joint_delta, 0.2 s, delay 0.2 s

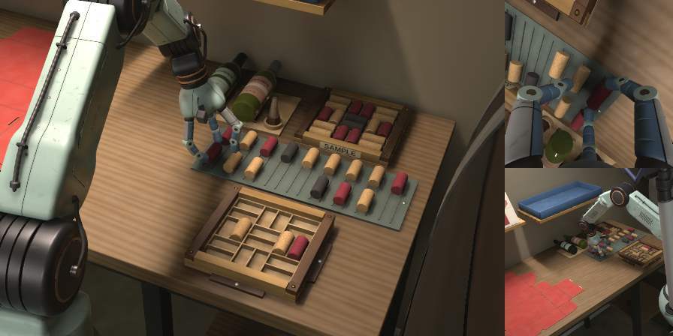R joints -1 44 81 -24 54 -64, 564 -77 47, -5 -33 -94, 15 93 -34, 56, tips 0 -35 146, 32 18 146, -31 18 147. Torso joints 292. Base. Camera -543 -395 915, 76 17 -62, 24 -97 3

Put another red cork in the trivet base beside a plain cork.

R522436583513470477498t500500500i498500500m503500500 B500500500
